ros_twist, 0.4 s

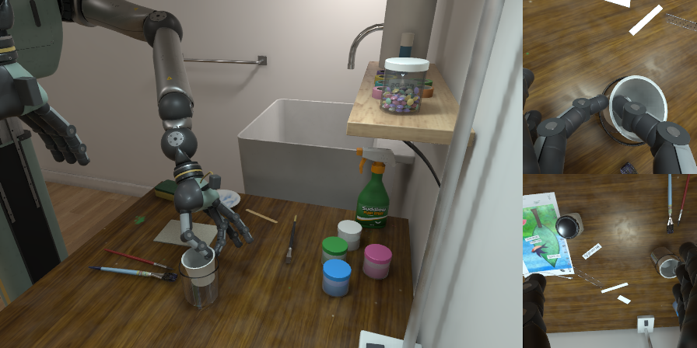R 531 -368 356, 0 0 -100, 0 100 0, 126, tips 0 -75 145, 23 74 147, 0 74 147, -23 74 147. L 685 -164 112, 48 -46 -75, -55 -82 16, 2, tips 0 11 145, 23 -79 144, 0 -9 147, -23 -79 145. Camera 969 -677 567, -29 85 -45, 95 31 -1

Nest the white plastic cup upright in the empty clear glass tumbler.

right_twist: {linear: {x: 0.000, y: 0.000, z: 0.000}, angular: {x: 0.00, y: 0.00, z: 0.00}}
right_gripper: {position: 0.126}
right_thumb: {thumb_x: 0.000, thumb_y: 0.000, thumb_z: 0.000}
right_index: {index_x: 0.000, index_y: 0.000, index_z: 0.000}
right_middle: {middle_x: 0.000, middle_y: 0.000, middle_z: 0.000}
right_ring: {ring_x: 0.000, ring_y: 0.000, ring_z: 0.000}
left_twist: {linear: {x: -0.007, y: 0.007, z: 0.053}, angular: {x: 0.00, y: 0.00, z: 0.00}}
left_gripper: {position: 0.019}
left_thumb: {thumb_x: 0.000, thumb_y: 0.028, thumb_z: 0.000}
left_index: {index_x: 0.000, index_y: -0.031, index_z: -0.015}
left_middle: {middle_x: 0.000, middle_y: -0.028, middle_z: 0.000}
left_ring: {ring_x: 0.000, ring_y: -0.031, ring_z: -0.015}
